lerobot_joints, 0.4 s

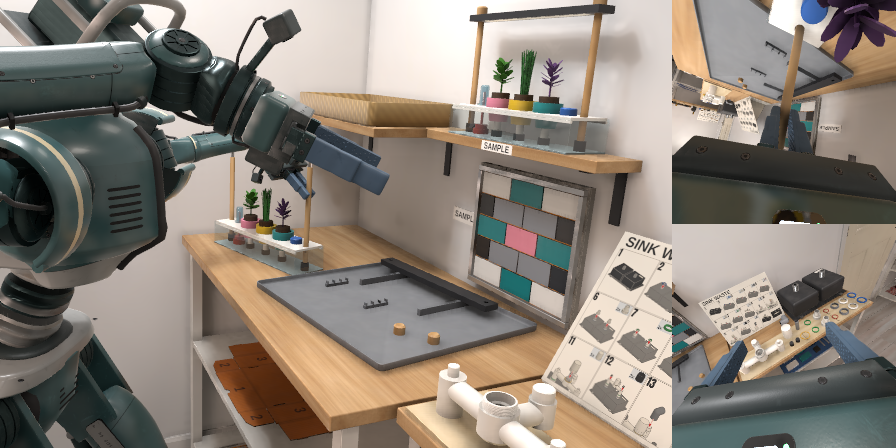R joints 1 112 25 127 -107 49 -123, 480 -304 424, 91 7 -40, 8 -100 0, 110. L joints 113 113 -99 71 126 -82 108, 303 654 208, 68 -39 -62, 50 86 0, 13. Torso joints 356. Base. Camera 495 -921 517, -7 97 -24, 100 8 5
{"right_j1.pos": 1.5, "right_j2.pos": 111.9, "right_j3.pos": 25.3, "right_j4.pos": 127.5, "right_j5.pos": -107.0, "right_j6.pos": 48.7, "right_j7.pos": -122.9, "right_grip.pos": 100, "left_j1.pos": 113.4, "left_j2.pos": 113.3, "left_j3.pos": -99.3, "left_j4.pos": 71.2, "left_j5.pos": 126.2, "left_j6.pos": -82.0, "left_j7.pos": 107.9, "left_grip.pos": 11, "t1.pos": 355.9, "forward.pos": 0.0, "left.pos": 0.0, "turn_left.pos": 0.0}

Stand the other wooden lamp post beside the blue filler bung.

{"right_j1.pos": 1.5, "right_j2.pos": 111.9, "right_j3.pos": 25.3, "right_j4.pos": 127.5, "right_j5.pos": -107.0, "right_j6.pos": 48.7, "right_j7.pos": -122.9, "right_grip.pos": 100, "left_j1.pos": 113.6, "left_j2.pos": 113.7, "left_j3.pos": -102.7, "left_j4.pos": 71.0, "left_j5.pos": 127.5, "left_j6.pos": -79.9, "left_j7.pos": 105.6, "left_grip.pos": 0, "t1.pos": 356.0, "forward.pos": 0.0, "left.pos": -0.2, "turn_left.pos": 0.0}
